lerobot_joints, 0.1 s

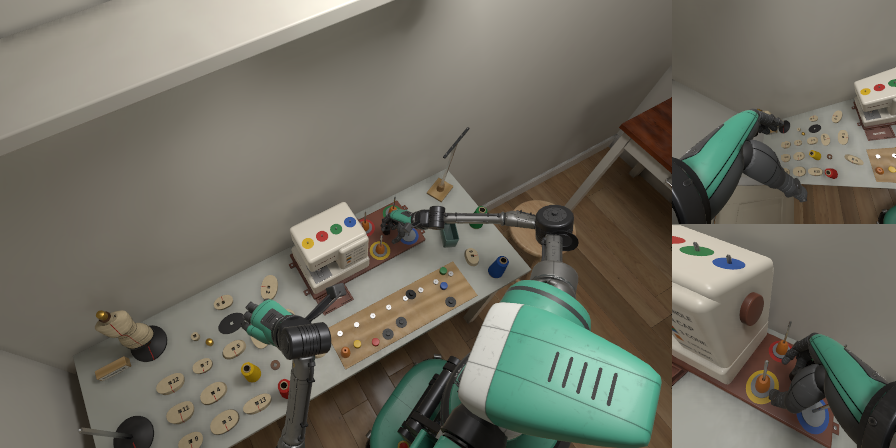R joints 44 74 -63 100 54 -31 64, 528 -333 121, 12 39 -91, 95 -31 0, 28, tips 15 17 124, 15 77 125, 6 43 74, -10 41 66, -22 39 59. L joints 110 43 -50 94 75 -115 42, 463 205 617, 0 0 -100, -100 0 0, 96, tips 15 12 123, 21 -106 124, 4 -106 125, -13 -107 122, -28 -104 102. Torso joints 297. Base. Camera 195 312 1507, 32 -36 -88, -79 -62 -4
{"right_j1.pos": 44.5, "right_j2.pos": 74.0, "right_j3.pos": -63.0, "right_j4.pos": 99.6, "right_j5.pos": 54.4, "right_j6.pos": -30.8, "right_j7.pos": 64.1, "right_grip.pos": 29, "right_thumb_x.pos": 15.1, "right_thumb_y.pos": 17.0, "right_thumb_z.pos": 124.1, "right_index_x.pos": 15.4, "right_index_y.pos": 77.2, "right_index_z.pos": 125.5, "right_middle_x.pos": 6.1, "right_middle_y.pos": 43.3, "right_middle_z.pos": 74.2, "right_ring_x.pos": -9.8, "right_ring_y.pos": 40.6, "right_ring_z.pos": 66.0, "right_little_x.pos": -21.7, "right_little_y.pos": 39.5, "right_little_z.pos": 59.0, "left_j1.pos": 110.4, "left_j2.pos": 42.6, "left_j3.pos": -50.3, "left_j4.pos": 93.8, "left_j5.pos": 75.0, "left_j6.pos": -115.4, "left_j7.pos": 42.5, "left_grip.pos": 100, "left_thumb_x.pos": 15.0, "left_thumb_y.pos": 12.0, "left_thumb_z.pos": 123.1, "left_index_x.pos": 21.1, "left_index_y.pos": -105.7, "left_index_z.pos": 124.2, "left_middle_x.pos": 4.0, "left_middle_y.pos": -106.2, "left_middle_z.pos": 125.3, "left_ring_x.pos": -12.5, "left_ring_y.pos": -106.9, "left_ring_z.pos": 121.5, "left_little_x.pos": -28.1, "left_little_y.pos": -104.4, "left_little_z.pos": 102.2, "t1.pos": 297.3, "forward.pos": 0.0, "left.pos": 0.0, "turn_left.pos": 0.0}

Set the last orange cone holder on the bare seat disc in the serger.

{"right_j1.pos": 46.0, "right_j2.pos": 80.0, "right_j3.pos": -61.0, "right_j4.pos": 107.1, "right_j5.pos": 58.4, "right_j6.pos": -34.2, "right_j7.pos": 63.7, "right_grip.pos": 29, "right_thumb_x.pos": 15.2, "right_thumb_y.pos": 16.9, "right_thumb_z.pos": 124.1, "right_index_x.pos": 15.4, "right_index_y.pos": 77.2, "right_index_z.pos": 125.5, "right_middle_x.pos": 6.1, "right_middle_y.pos": 43.0, "right_middle_z.pos": 74.1, "right_ring_x.pos": -9.8, "right_ring_y.pos": 40.5, "right_ring_z.pos": 65.4, "right_little_x.pos": -20.9, "right_little_y.pos": 38.7, "right_little_z.pos": 59.7, "left_j1.pos": 110.4, "left_j2.pos": 42.6, "left_j3.pos": -50.2, "left_j4.pos": 93.8, "left_j5.pos": 75.0, "left_j6.pos": -115.4, "left_j7.pos": 42.5, "left_grip.pos": 100, "left_thumb_x.pos": 15.0, "left_thumb_y.pos": 12.0, "left_thumb_z.pos": 123.1, "left_index_x.pos": 21.1, "left_index_y.pos": -105.7, "left_index_z.pos": 124.2, "left_middle_x.pos": 4.0, "left_middle_y.pos": -106.2, "left_middle_z.pos": 125.3, "left_ring_x.pos": -12.5, "left_ring_y.pos": -106.9, "left_ring_z.pos": 121.5, "left_little_x.pos": -28.1, "left_little_y.pos": -104.4, "left_little_z.pos": 102.2, "t1.pos": 297.3, "forward.pos": -0.1, "left.pos": -0.1, "turn_left.pos": 0.0}
